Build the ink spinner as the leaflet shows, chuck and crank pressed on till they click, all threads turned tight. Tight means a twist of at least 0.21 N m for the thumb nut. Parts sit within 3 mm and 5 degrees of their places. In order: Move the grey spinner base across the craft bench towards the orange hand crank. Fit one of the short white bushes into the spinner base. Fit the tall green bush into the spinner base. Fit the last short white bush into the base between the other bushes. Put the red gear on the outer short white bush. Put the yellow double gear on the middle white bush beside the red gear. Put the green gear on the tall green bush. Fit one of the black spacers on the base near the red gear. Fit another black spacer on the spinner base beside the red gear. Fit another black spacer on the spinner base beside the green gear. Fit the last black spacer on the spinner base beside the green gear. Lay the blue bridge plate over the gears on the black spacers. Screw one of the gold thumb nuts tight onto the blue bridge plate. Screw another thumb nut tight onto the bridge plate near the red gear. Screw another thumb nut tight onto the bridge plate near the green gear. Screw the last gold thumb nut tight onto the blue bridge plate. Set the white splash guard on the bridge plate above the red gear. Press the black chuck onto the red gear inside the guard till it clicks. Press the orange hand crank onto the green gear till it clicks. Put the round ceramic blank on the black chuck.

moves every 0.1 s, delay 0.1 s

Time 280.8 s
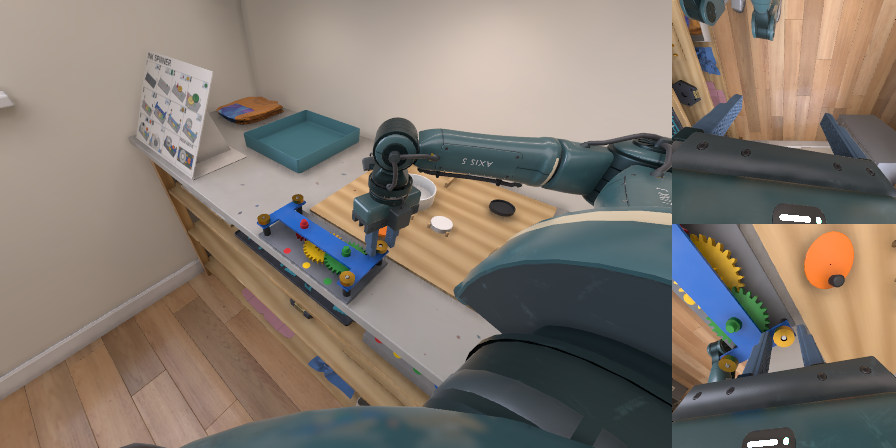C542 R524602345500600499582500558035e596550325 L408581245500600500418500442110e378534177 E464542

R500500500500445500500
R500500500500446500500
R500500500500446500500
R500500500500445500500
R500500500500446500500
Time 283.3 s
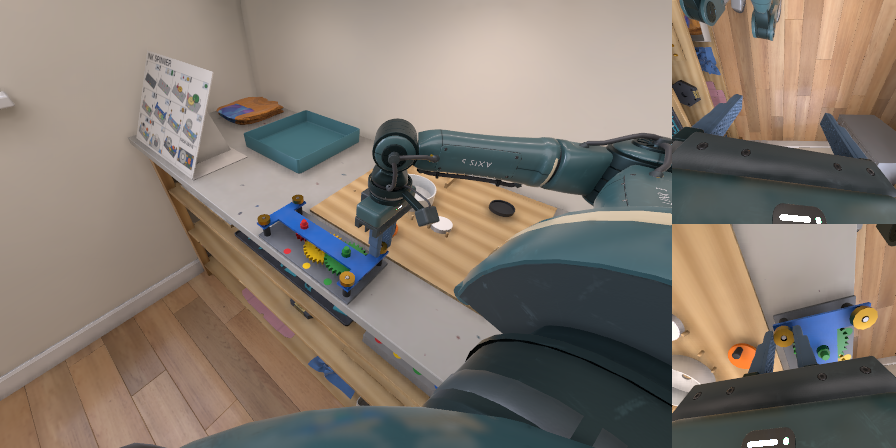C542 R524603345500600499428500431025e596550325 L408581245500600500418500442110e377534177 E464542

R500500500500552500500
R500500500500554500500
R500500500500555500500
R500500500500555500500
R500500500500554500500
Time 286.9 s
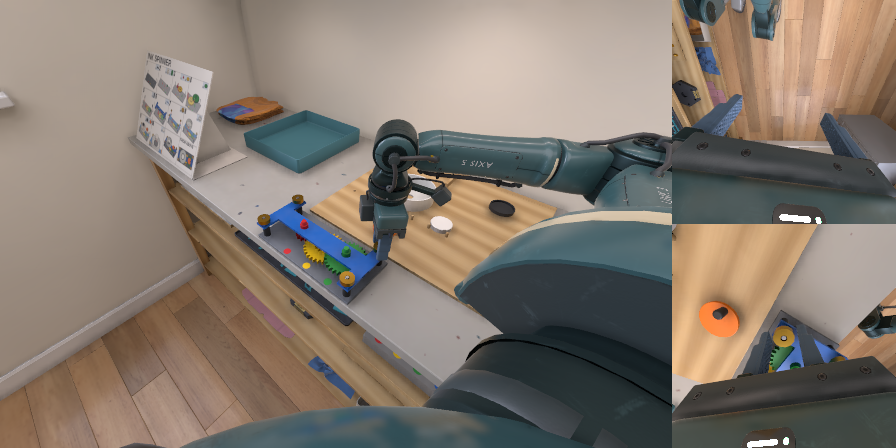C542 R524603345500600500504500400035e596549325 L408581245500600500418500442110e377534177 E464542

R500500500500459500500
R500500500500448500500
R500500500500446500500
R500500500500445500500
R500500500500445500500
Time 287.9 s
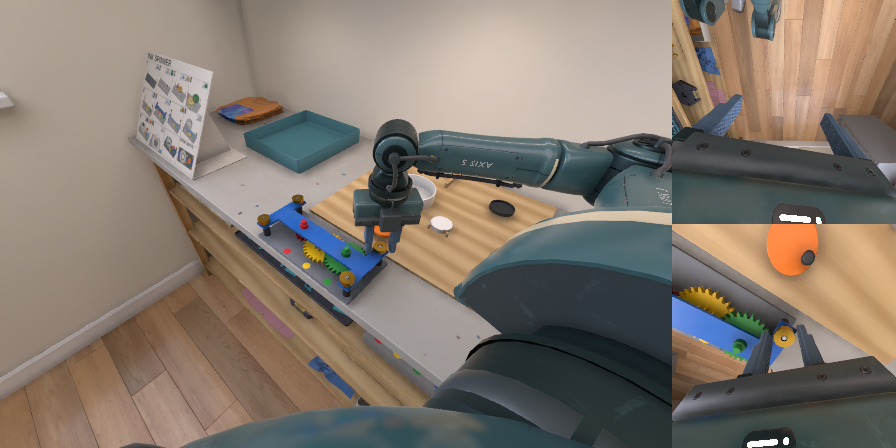C542 R524603345500600499599500513035e596550325 L408581245500600500418500442110e377534177 E464542

R500500500500446500500
R500500500500445500500
R500500500500445500500
R500500500500446500500e502496500
R500500500500446500500
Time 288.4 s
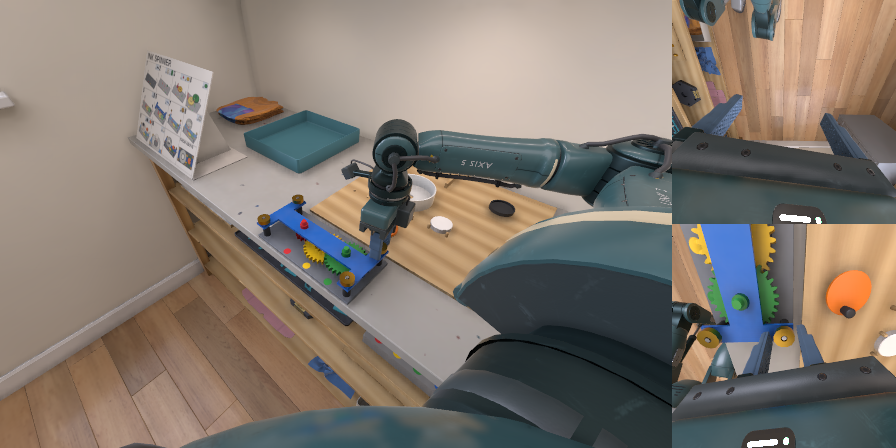C542 R524603345500600499544501590035e596550325 L408581245500600500418500442110e377534177 E464542

R500499500500446500500
R500500500500445500500
R500500500500446500500
R500500500500446500500
R500500500500445500500
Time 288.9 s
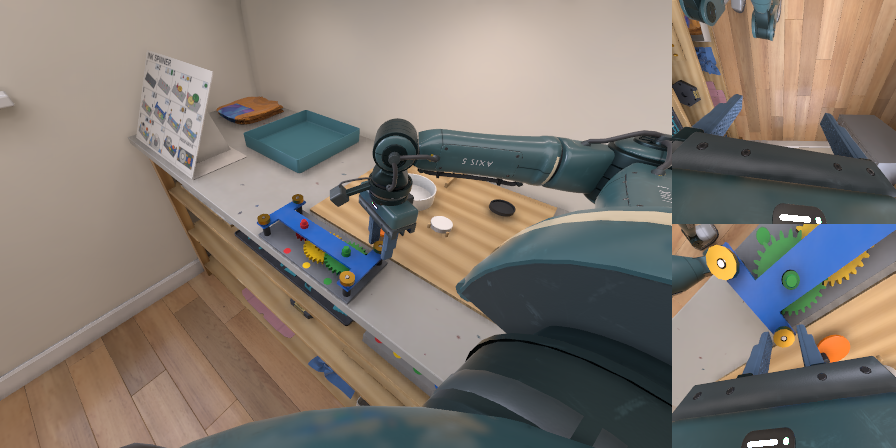C542 R524603345500600500450500587035e596549325 L408581245500600500418500442110e378534177 E464542

R500500500500445500500
R501500500500446500500
R500500500500446500500
R500500500500445500500
R500500500500445500500
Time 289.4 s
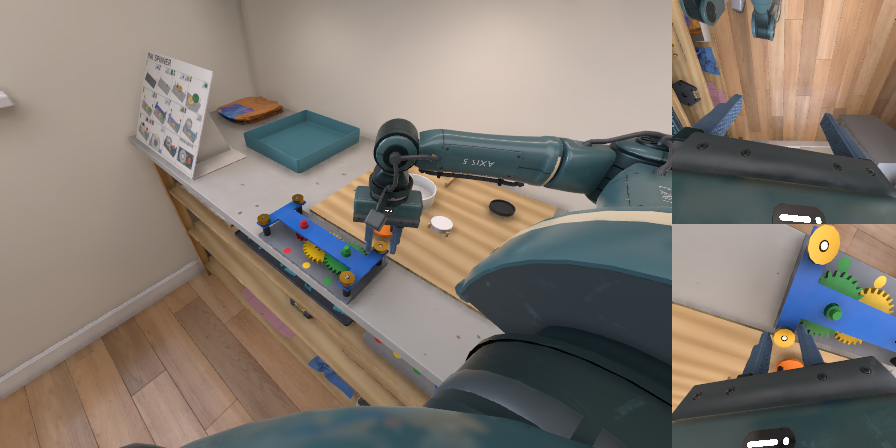C542 R524603345500600500400500507035e597549325 L408581245500600500418500442110e377534177 E464542

R500500500500446500500
R500500500500450500500
R500500500500468500500
R500500500500487499500
hold
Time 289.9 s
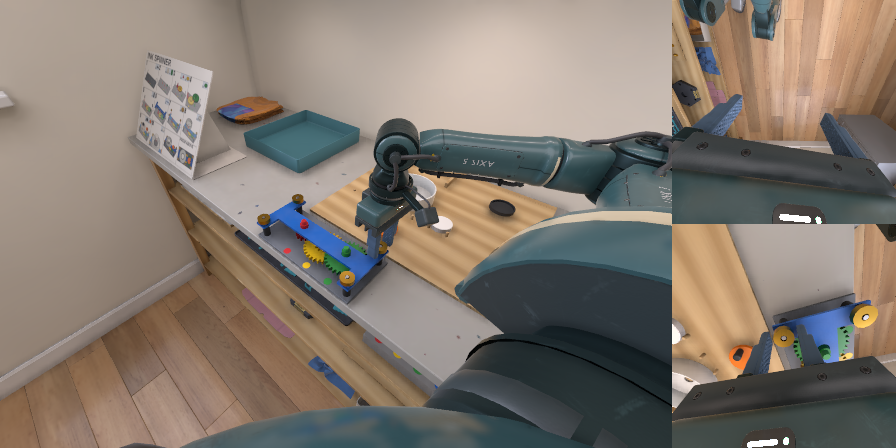C542 R524603345499600499430499429035e597549325 L408581245500600500418500442110e377534177 E464542

R500500500500500500478
hold
hold
hold
R500500500500504500500
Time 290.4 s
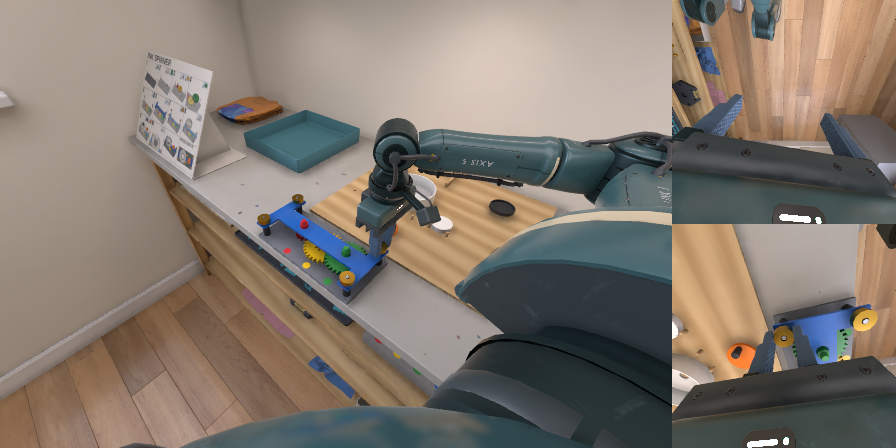C542 R524603345500600500432500427025e596549325 L408581245500600500418500442110e378534177 E464542

R500500500500522500500
R500500500500542500500e501497500
R500500500500552500500
R500500500500554500500
R500500500500555500500
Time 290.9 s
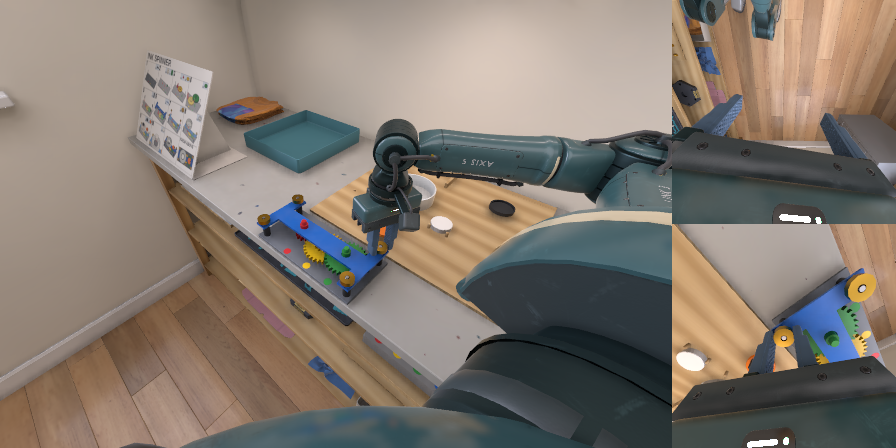C542 R524603345500600500405500468025e596549325 L408581245500600500418500442110e377534177 E464542

R500500500500555500500
R500500500500554500500
R500500500500554500500
R500500500500555500500
R500500500500555500500
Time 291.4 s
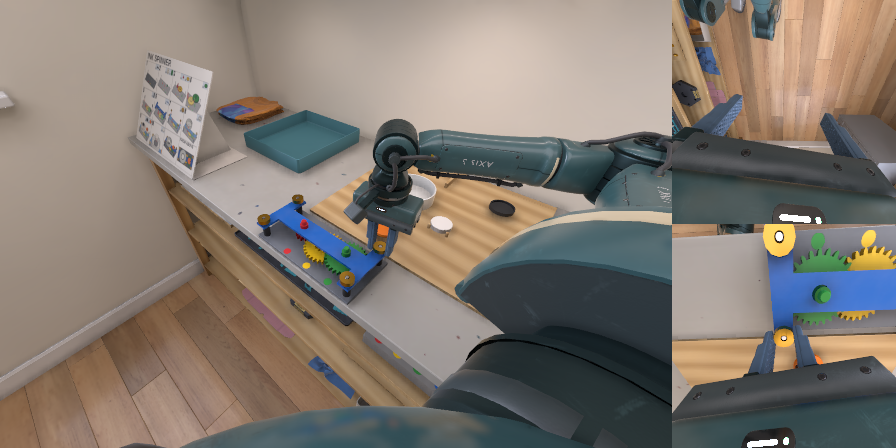C542 R524603345500600500421500561025e596549325 L408581245500600500418500442110e377534177 E464542

R500500500500555500500
R500500500500554500500
R500500500500554500500
R500500500500554500500e501498500
R500500500500555500500
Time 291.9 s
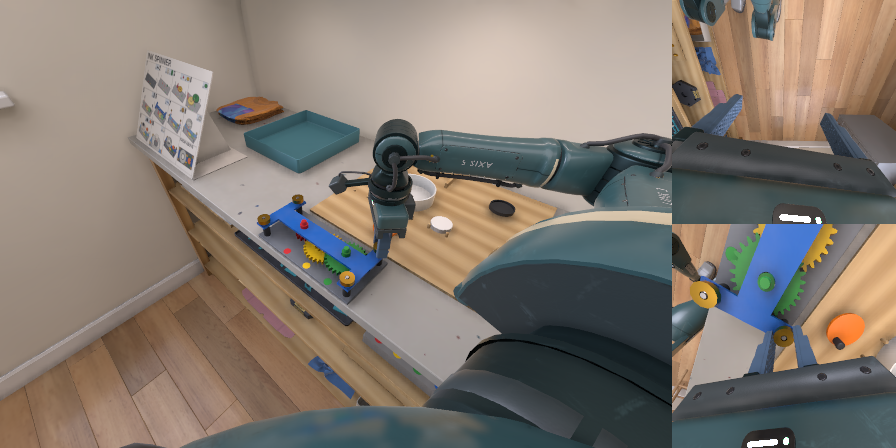C542 R524603345500600499507501600025e596550325 L408581245500600500418500442110e377534177 E464542

R500500500500555500500
R500500500500554500500
R500500500500554500500
R500500500500555500500
R500500500500555500500
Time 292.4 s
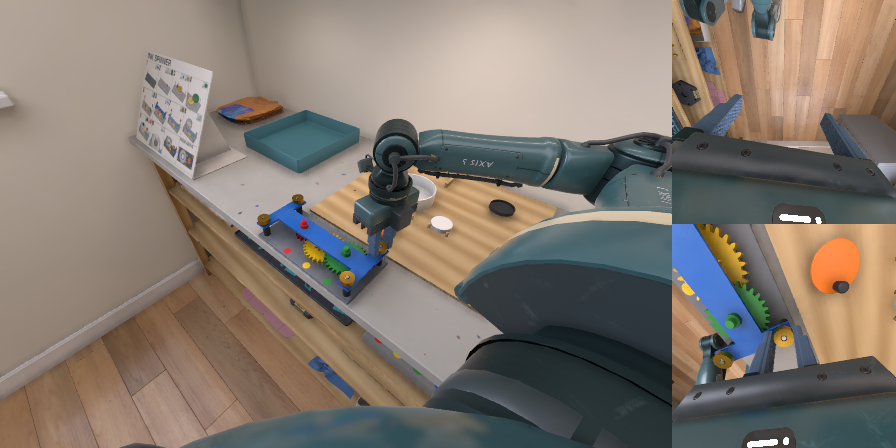C542 R524603345500600499587500550025e596549325 L408581245500600500418500442110e377534177 E464542

R500500500500554500500
R500500500500554500500
R500500500500554500500
R500500500500555500500e501497500
R500500500500555500500
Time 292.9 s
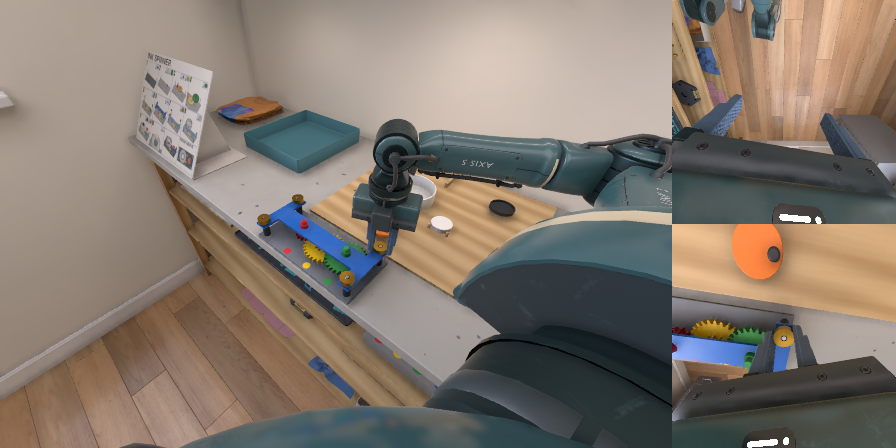C542 R524603345500600499585500447025e596549325 L408581245500600500418500442110e378534177 E464542

R500500500500554500500
R500500500500554500500
R500500500500551500500
R500500500500533500500
R500500500500513500500
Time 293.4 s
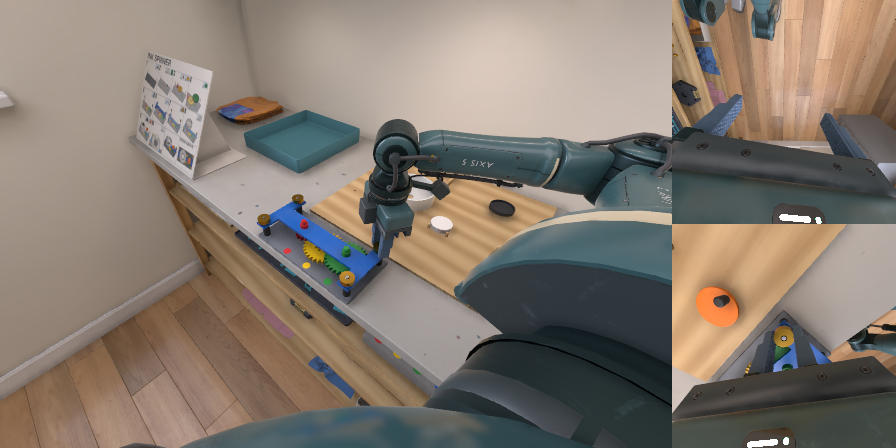C542 R524603345500600499508499400025e596549325 L408581245500600500418500442110e377534177 E464542

hold
hold
R500500500500500500510
hold
hold
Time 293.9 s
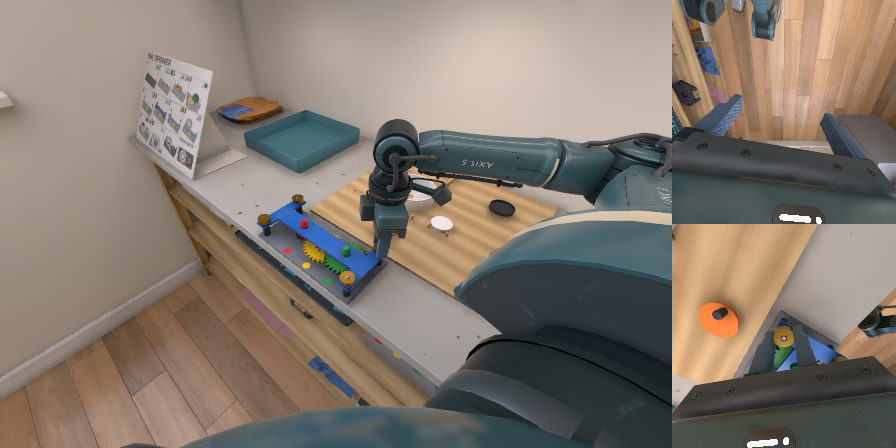C542 R524603345500600499503499400031e596549325 L408581245500600500418500442110e377534177 E464542

hold
R500500500500496500500
R500500500500478500500
R500500500500458500500
R500500500500448500500
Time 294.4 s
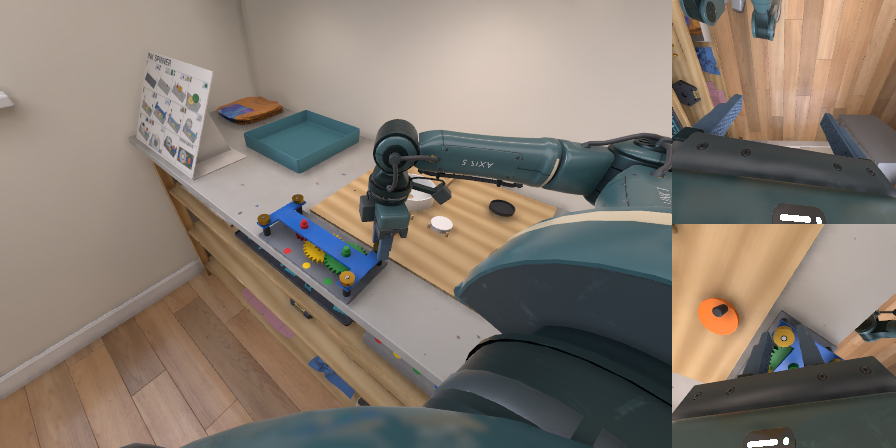C542 R524603345500600499524499403035e596550325 L408581245500600500418500442110e377534177 E464542

R500500500500446500500
R500500500500446500500
R500500500500445500500
R500500500500445500500
R500500500500446500500
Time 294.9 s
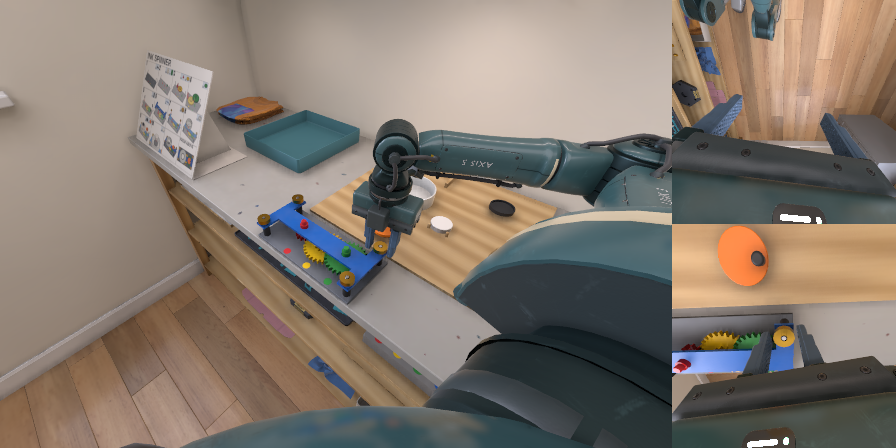C542 R524603345500600499590500456035e596550325 L408581245500600500418500442110e377534177 E464542

R500500500500446500500
R500500500500445500500e502496500
R500500500500445500500
R500500500500446500500
R500500500500446500500
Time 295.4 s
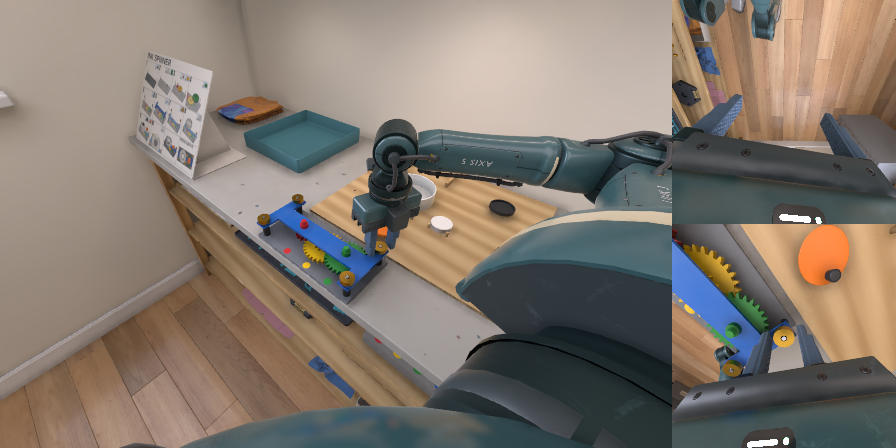C542 R524603345500600499586500550035e596549325 L408581245500600500418500442110e377534177 E464542

R500500500500446501500
R500500500500445500500
R500500500500446500500
R500500500500446500500
R500500500500446500500
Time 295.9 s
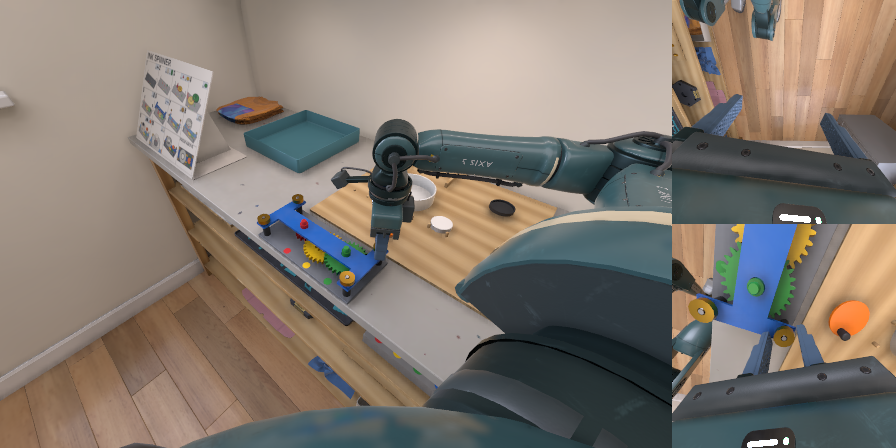C542 R524603345500600499506501600035e596549325 L408581245500600500418500442110e377534177 E464542

R500500500500445500500
R500500500500445500500
R500500500500445500500
R500500500500446500500
R500500500500446500500
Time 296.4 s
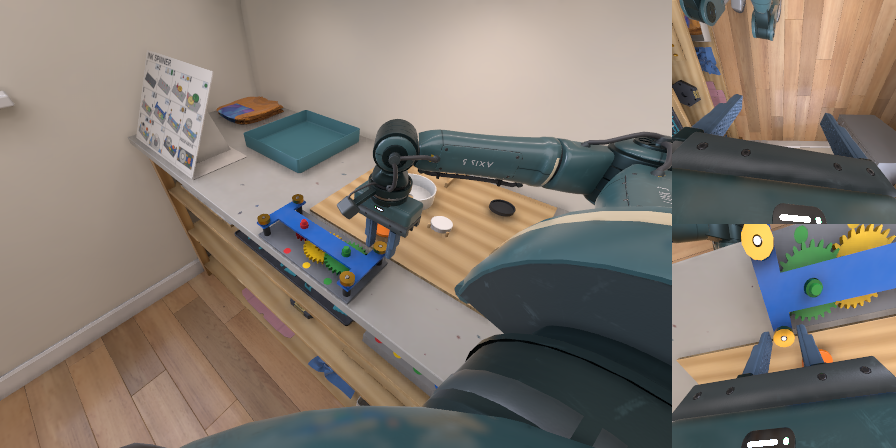C542 R524603345500600500420500560035e596549325 L408581245500600500418500442110e378534177 E464542

R500500500500445500500
R500500500500446500500
R500500500500446500500e501496500
R500500500500445500500
R500500500500449500500
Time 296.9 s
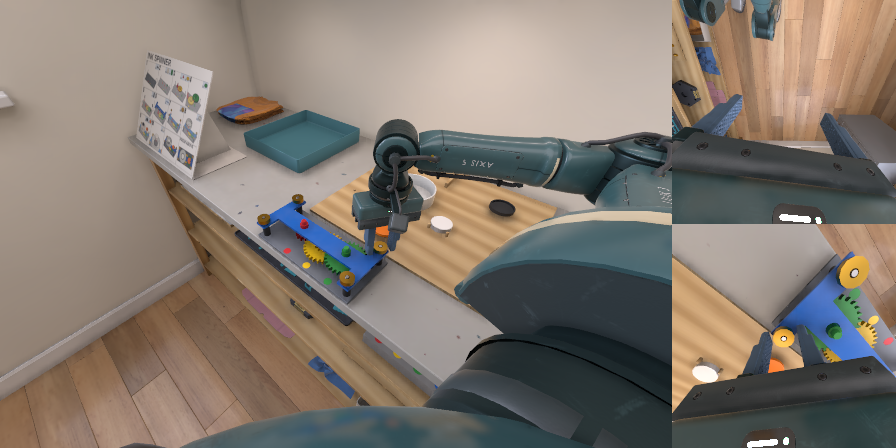C542 R524603345500600500409500459035e597548325 L408581245500600500418500442110e377533177 E464542

R500500500500468500500
R500500500500488500500
hold
R500500500500500500478
hold
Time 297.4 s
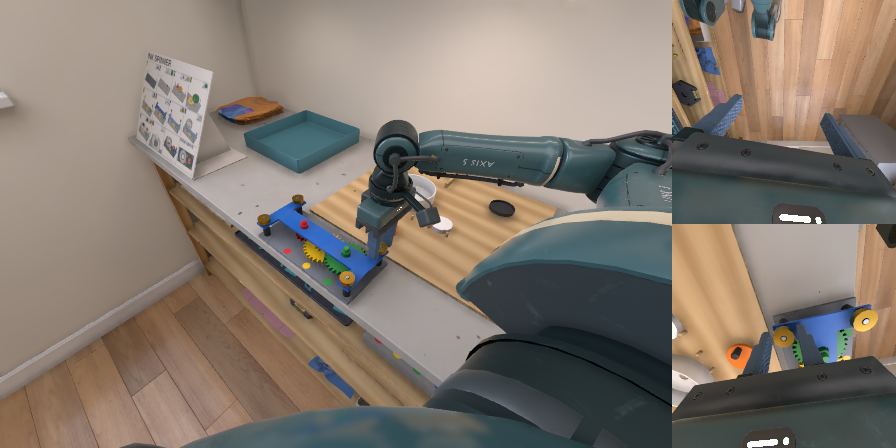C542 R524603345500600499432499427035e597549325 L408581245500600500418500442110e377534177 E464542

hold
R500500500
R500500500500503500500
R500500500500521500500
R500500500500541500500
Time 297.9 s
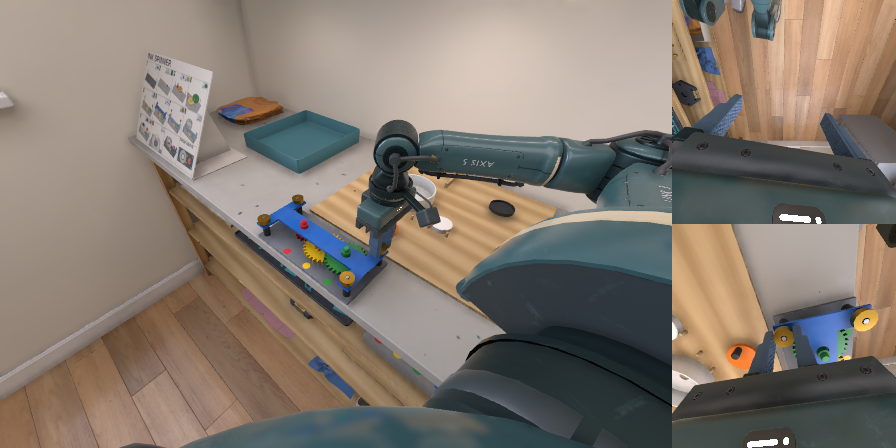C542 R524603345500600499431499428025e597549325 L408581245500600500418500442110e378534177 E464542

R500500500500550500500
R500500500500552500500
R500500500500553500500
R500500500500553500500
R500500500500553500500
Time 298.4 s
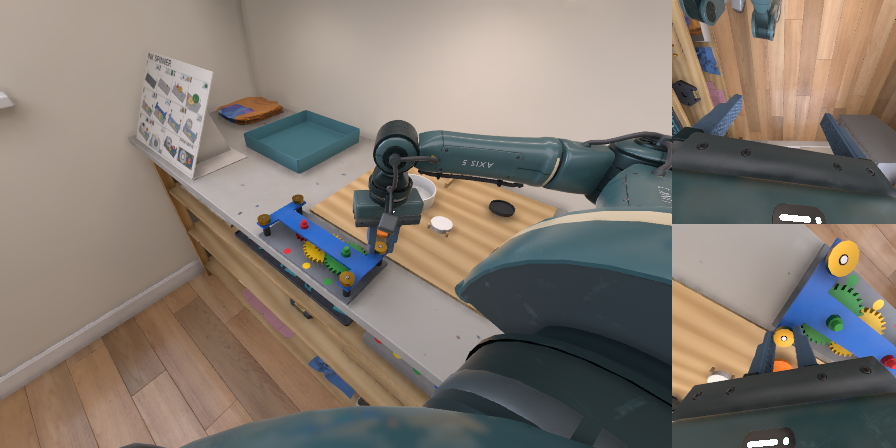C542 R524603345500600500400500504025e597549325 L408581245500600500418500442110e377534177 E464542

R500500500500553500500
R500500500500552500500
R500500500500552500500
R500500500500553500500
R500500500500553500500e499497501
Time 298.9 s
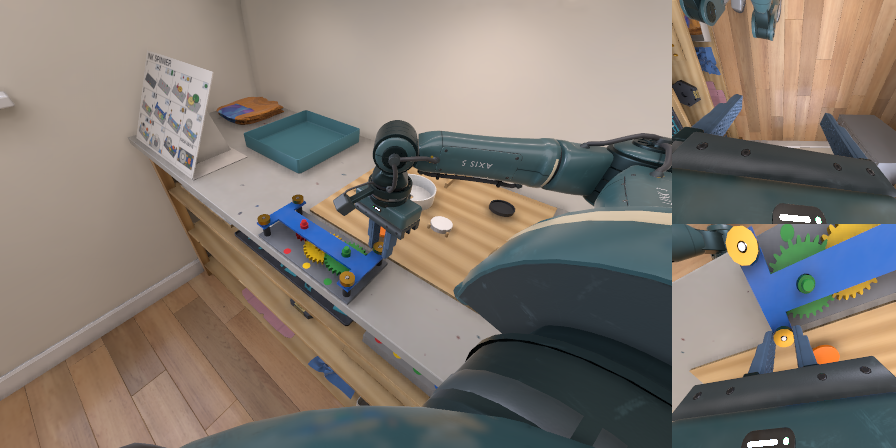C542 R524603345500600500453500588025e596550325 L408581245500600500418500442110e377534177 E464542

R500500500500553500500
R500500500500552500500
R500500500500552500500
R500500500500553500500
R500500500500553500500
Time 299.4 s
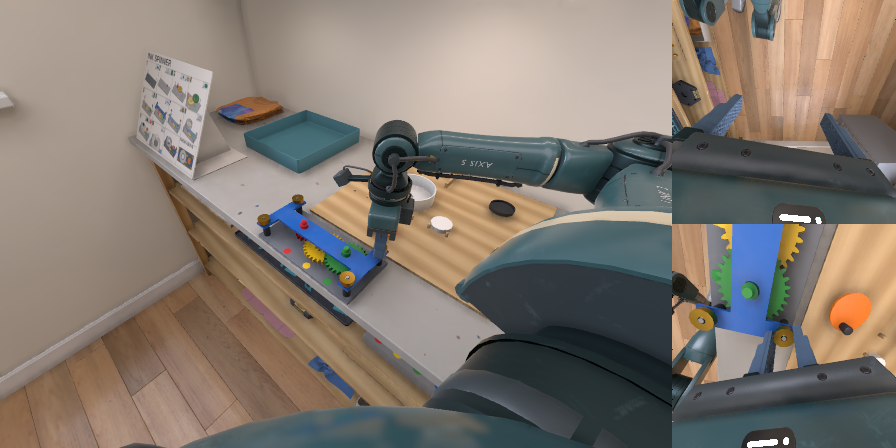C542 R524603345500600499536500593025e596549325 L408581245500600500418500442110e377534177 E464542

R500500500500553500500
R500500500500553500500
R500500500500553500500
R500500500500552500500
R500500500500551500500
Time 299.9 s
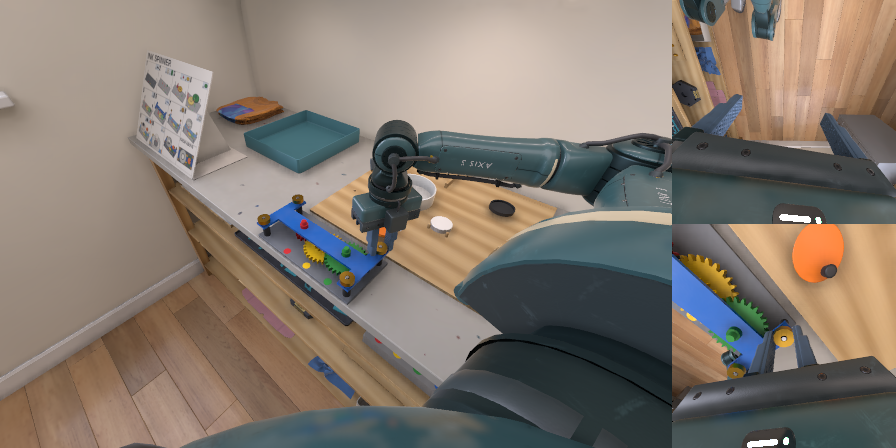C542 R524603345500600499597500525025e596550325 L408581245500600500418500442110e377534177 E464542

R500500500500544500500
R500500500500536500500
R500500500500527500500
R500500500500520500500
R500500500500514500500
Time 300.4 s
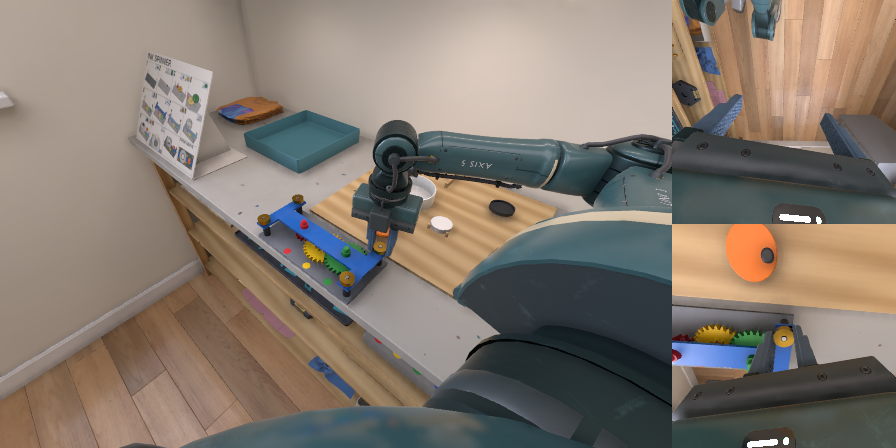C542 R524603345500600499589500454025e596550325 L408581245500600500418500442110e377534177 E464542

R500500500500509500500
R500500500500505500500
hold
hold
R500500500500502500510
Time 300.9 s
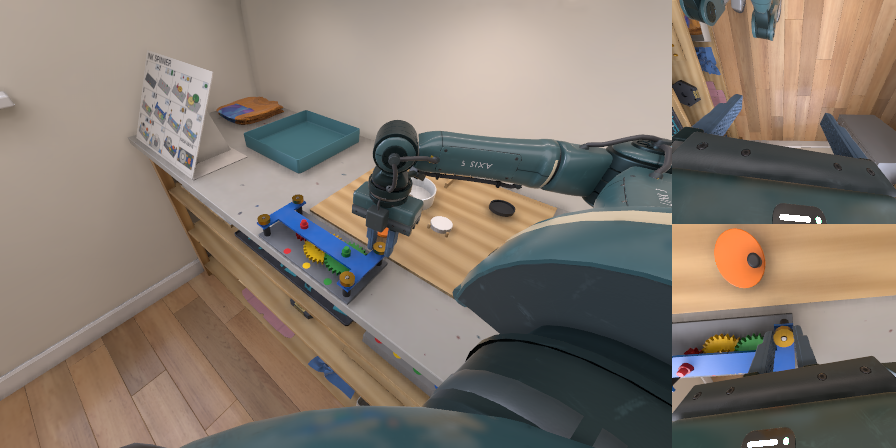C542 R524603345500600499582500443025e596550325 L408581245500600500418500442110e377534177 E464542

R500500500500502500508
hold
hold
hold
hold
R505490506
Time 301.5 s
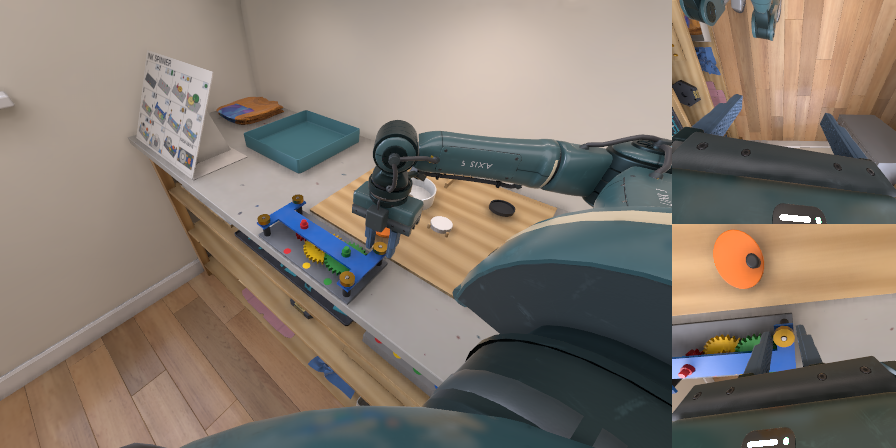C542 R524603345500600499581500442033e596550325 L408581245500600500418500442110e377534177 E464542

R511481514500500500484
R522483528
R533492540
R539498547
R541500549
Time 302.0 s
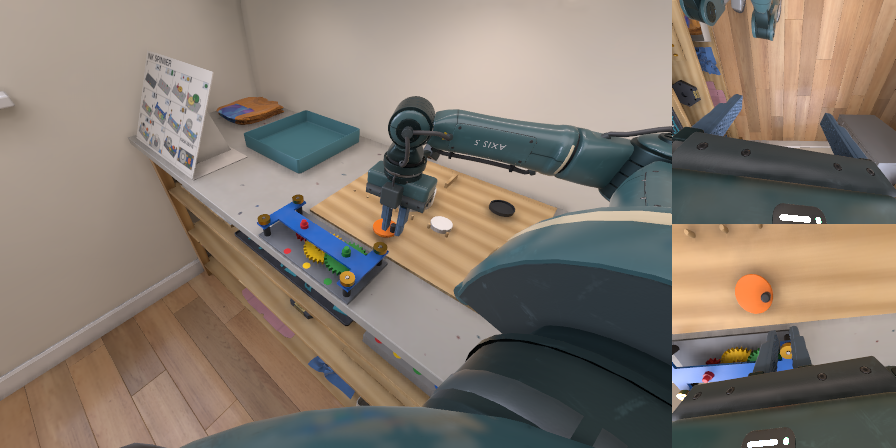C542 R533598356500600499581500442017e600546322 L408581245500600500418500442110e378534177 E464542

R540500549
R540500549
R539500549
R538501547e491504509
R531504539
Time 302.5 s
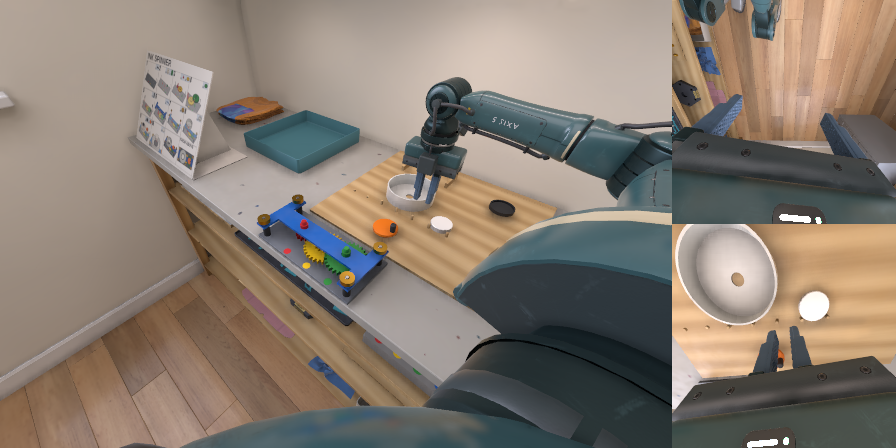C542 R554597381499600499581500442017e600546322 L408581245500600500418500442110e377534177 E464542

R523506529
R512506516
hold
hold
hold
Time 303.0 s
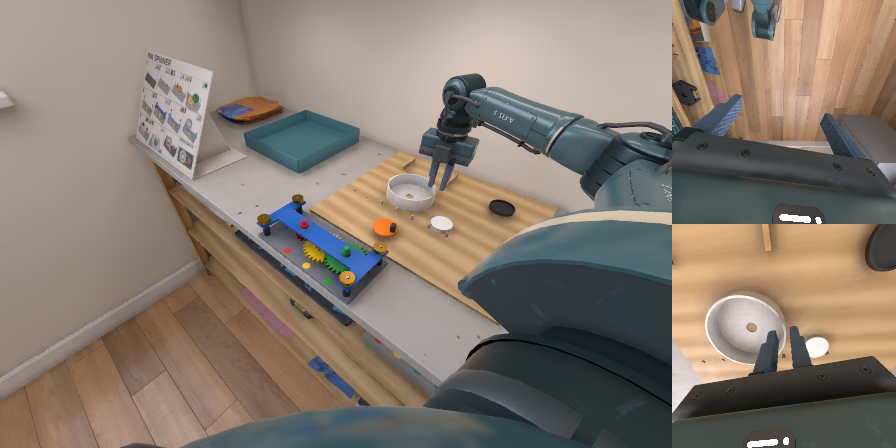C542 R565599394499600499581500442017e596548326 L408581245500600500418500442110e377534177 E464542

hold
hold
hold
R500513500
R500524500501500500500
R500526500
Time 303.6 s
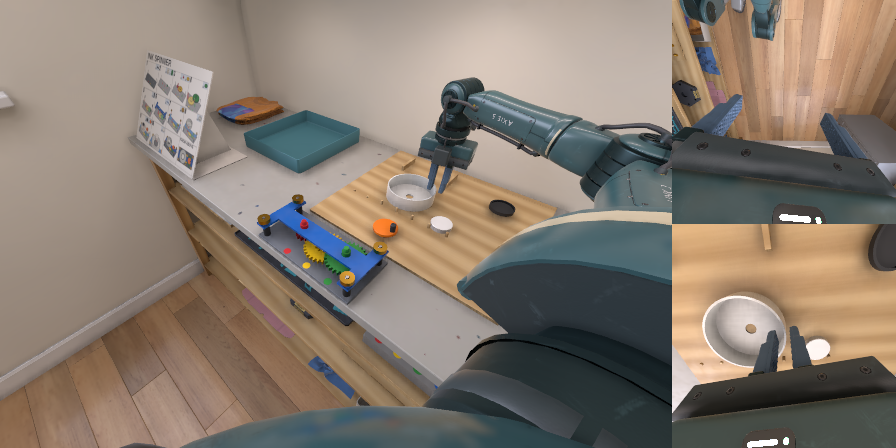C542 R565604394500600500581500442017e596549326 L408581245500600500418500442110e378534177 E464542

R500519500
R500511500
hold
hold
R500499500500500500482
